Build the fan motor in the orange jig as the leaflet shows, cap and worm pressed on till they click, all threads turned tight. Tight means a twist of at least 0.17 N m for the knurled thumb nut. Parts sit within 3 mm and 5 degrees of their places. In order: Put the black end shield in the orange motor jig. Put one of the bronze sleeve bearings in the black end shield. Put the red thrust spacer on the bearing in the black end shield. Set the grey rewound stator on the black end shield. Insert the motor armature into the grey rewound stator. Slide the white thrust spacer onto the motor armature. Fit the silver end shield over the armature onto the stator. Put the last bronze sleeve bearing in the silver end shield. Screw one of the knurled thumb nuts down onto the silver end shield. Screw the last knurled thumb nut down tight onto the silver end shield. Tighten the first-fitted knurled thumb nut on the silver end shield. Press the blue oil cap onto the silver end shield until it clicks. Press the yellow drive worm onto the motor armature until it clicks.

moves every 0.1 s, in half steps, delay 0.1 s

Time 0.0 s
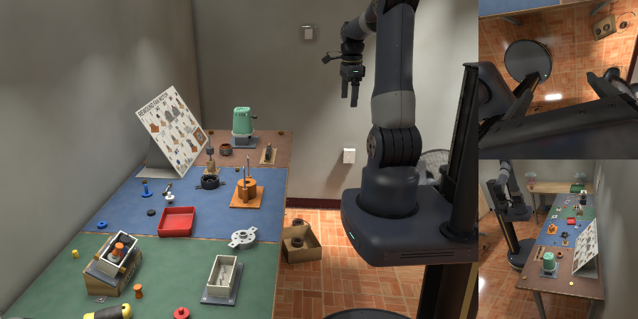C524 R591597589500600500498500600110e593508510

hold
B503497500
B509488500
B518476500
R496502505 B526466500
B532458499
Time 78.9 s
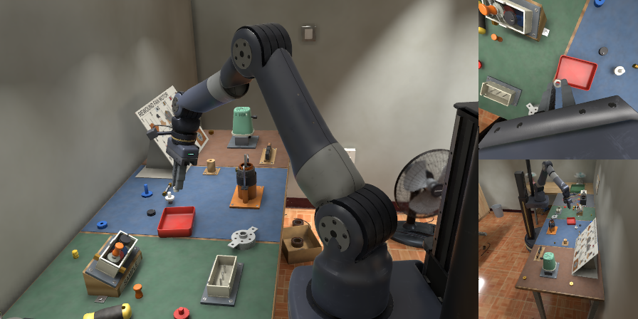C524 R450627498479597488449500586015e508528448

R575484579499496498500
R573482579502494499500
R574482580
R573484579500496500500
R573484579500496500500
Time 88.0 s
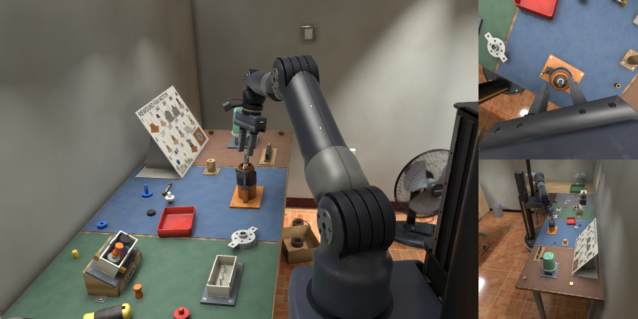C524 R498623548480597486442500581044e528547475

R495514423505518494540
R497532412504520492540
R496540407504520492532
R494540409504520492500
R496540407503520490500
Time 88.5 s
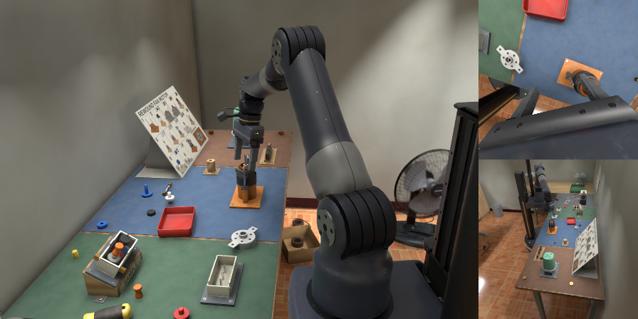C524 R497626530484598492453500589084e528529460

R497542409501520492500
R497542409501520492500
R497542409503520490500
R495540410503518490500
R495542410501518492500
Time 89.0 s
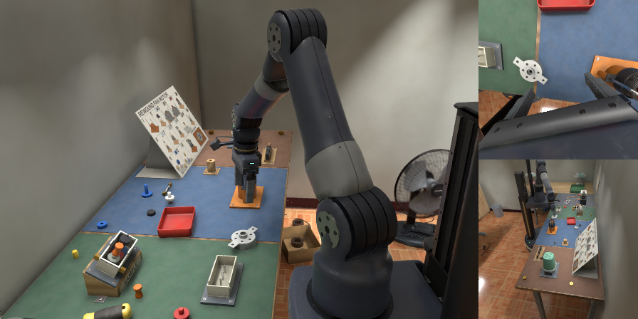C524 R496638505492600498472500596103e525521448

R497546419501518492500
R497548436500518493500
R499542464499510496500
R500530486499504498500
R501516494
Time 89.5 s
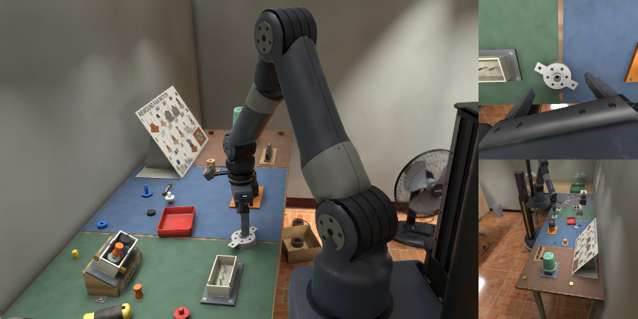C524 R495650484499600500488500599103e519521445

hold
hold
hold
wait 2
R500500503
hold
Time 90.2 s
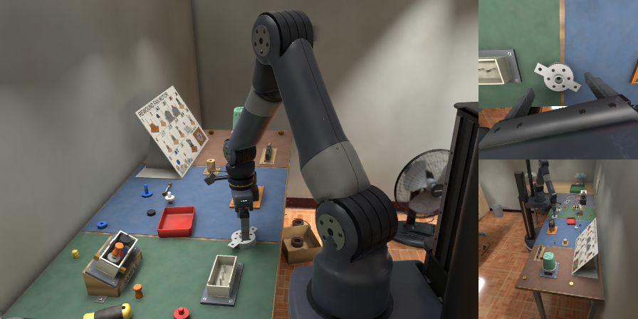C524 R495653484500600500489500599103e518522446

hold
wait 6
R502516499500500500486
R500532497
R499546498500502500500
R499548498
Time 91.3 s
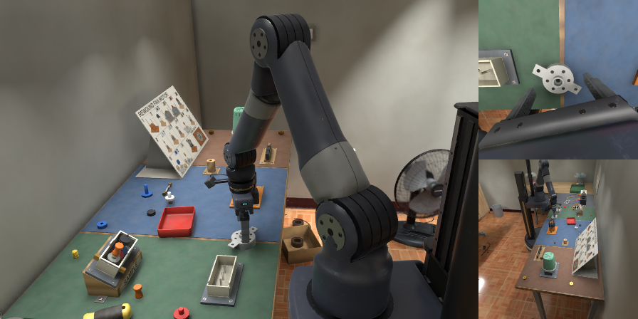C524 R495657484500600500489500599093e517524448

R500536500
R500520500
R502510499
hold
hold
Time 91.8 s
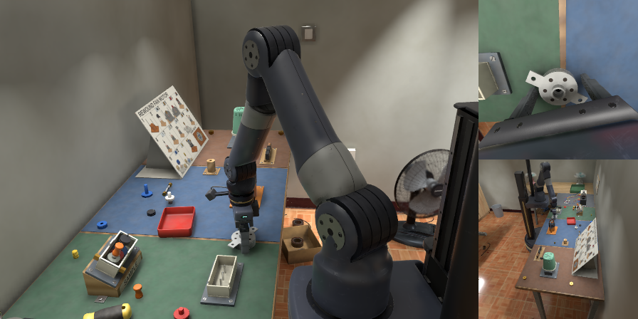C524 R495665484500600500490500599089e513530454

R500498500500500500460
R500498500500500500460
R499498498500500500460
R500500497500500500460
R502500499500500500460
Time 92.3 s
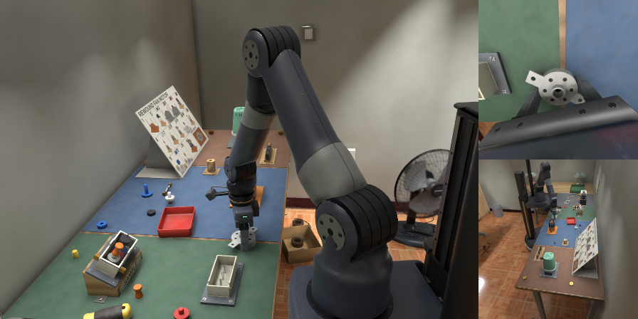C524 R495665484500600500490500599068e514530454

R502500499500500500490
R500500500500500500490
R500500500500500500490
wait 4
R502478499500498500500
R502452499500496500500
R500424500500490500500
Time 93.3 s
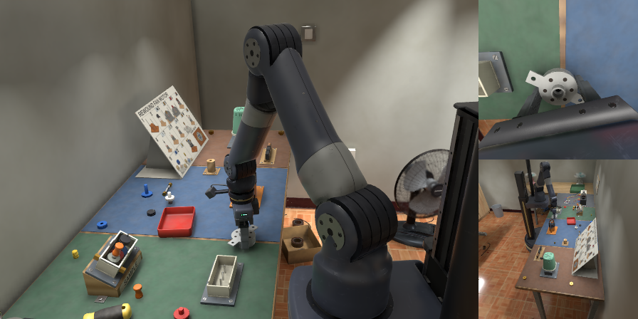C524 R495662484500600500489500599068e514528453

R502408506500486500500
R503406525500482500500
R503414547500482500500
R503428567500482500500
R505440580502482499500
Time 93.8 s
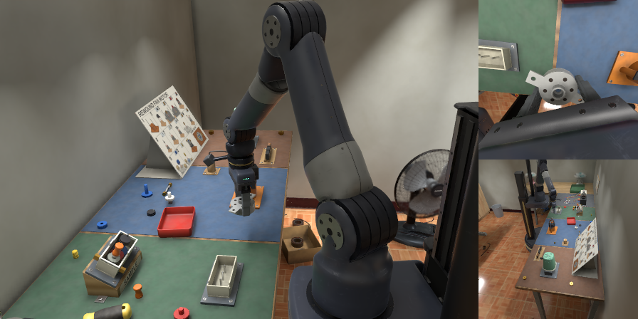C524 R495639491499600500474500597068e523518441

R506450589500482497500
R506458591500482500500
R504464595500482500500
R505468594502484499500
R506468596502482499500
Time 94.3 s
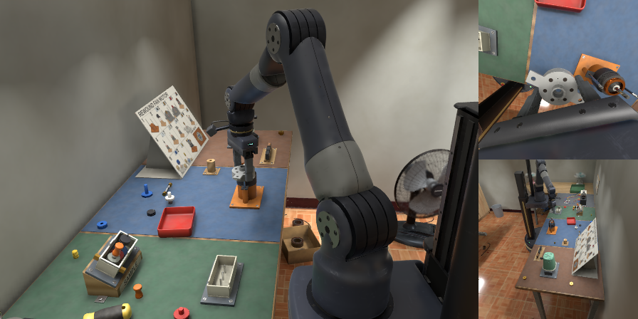C524 R497627516500600499458501591068e525522449

R506468596501482502500
R504472595501482502500
R504480595502484499500
R505500580502488499500
R503518559501492502500
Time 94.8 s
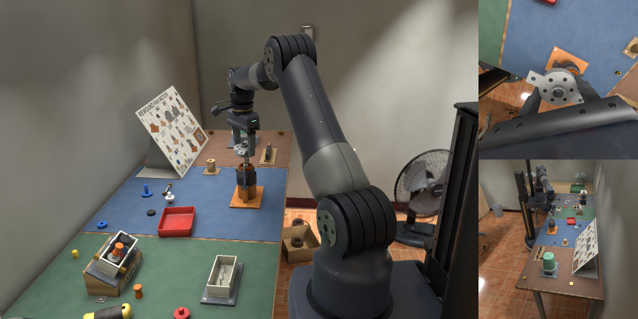C524 R498621543500600499444501583068e524535465

R501526533501496502500
R501526512
R500514500
hold
hold
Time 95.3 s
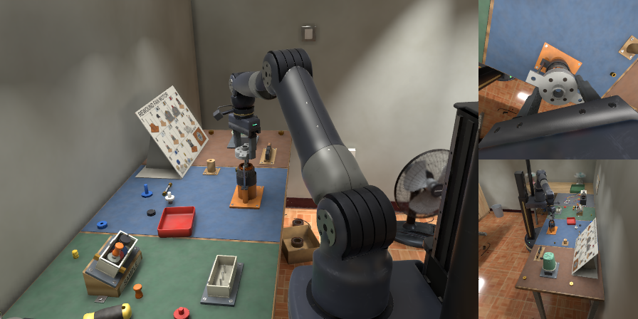C524 R499627549500600500441500581068e523543472

hold
hold
hold
R501498494
hold
R500496497
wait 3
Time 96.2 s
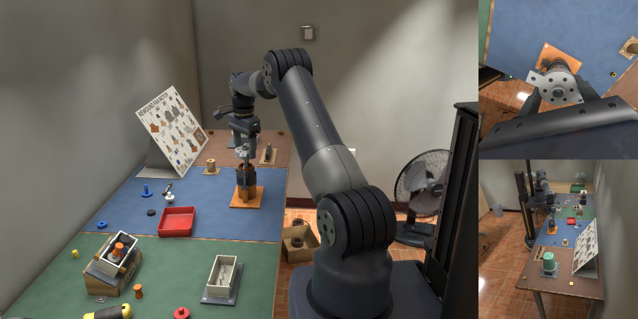C524 R499626549500600500441500581068e523543471

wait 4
R500500497
R500504497
R502508499
R502510499
R502508499
R499508498
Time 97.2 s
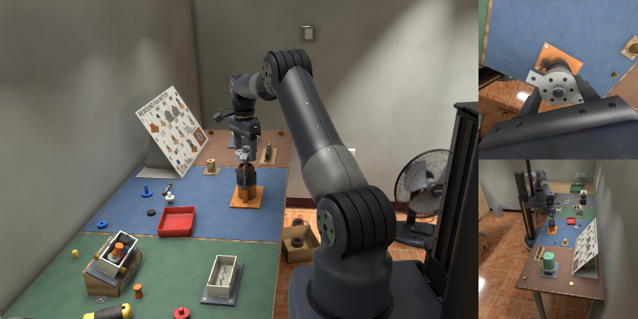C524 R499629549500600500441500581068e523544472

R499508498
R500508497
R500508497
R502508499
R502510499
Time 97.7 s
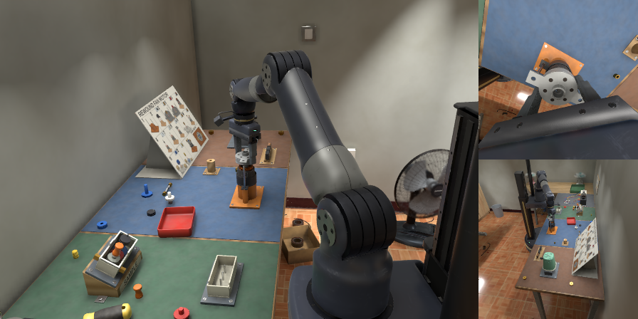C524 R499631549500600500441500581068e523545472

R500510497
R500508497
R500508497
R500508497
R499508498
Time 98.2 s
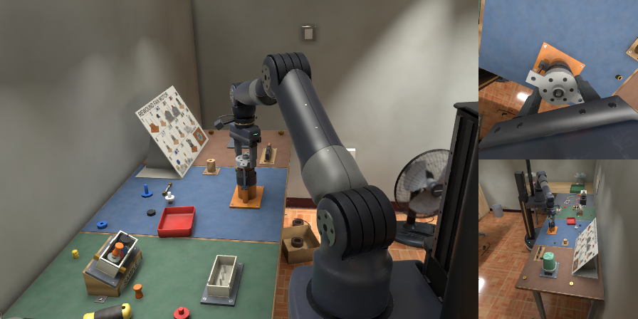C524 R499635549500600500441500581068e523546473

R499508498
R500508500
R502508499
R500508497
R500506497
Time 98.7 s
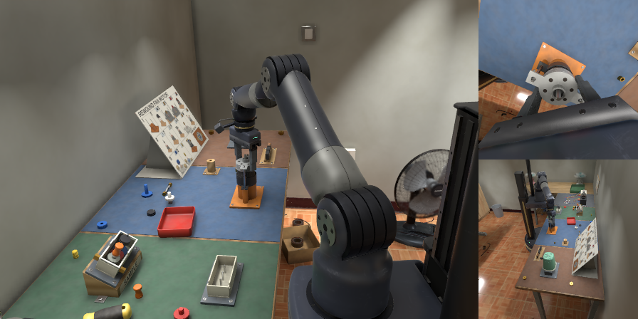C524 R499637549500600500441500581068e523547474

hold
hold
hold
R500498497500500500510
hold
hold
